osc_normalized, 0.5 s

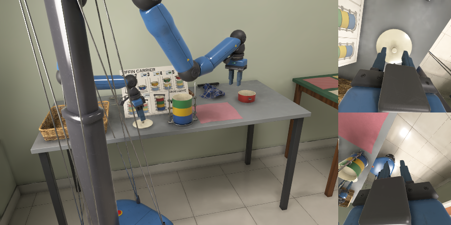R 548 -356 267, 0 0 -100, 3 -100 0, 30. L 310 97 53, 17 -10 -98, -50 -86 0, 45. Base. Camera -688 -907 715, 71 57 -42, 61 -79 -4

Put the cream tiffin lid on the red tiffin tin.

[0.000, 0.000, 0.000, 0.000, 0.000, 0.000, 0.35, 0.028, -0.016, -0.169, 0.000, 0.000, 0.000, 0.03, 0.000, 0.000, 0.000]
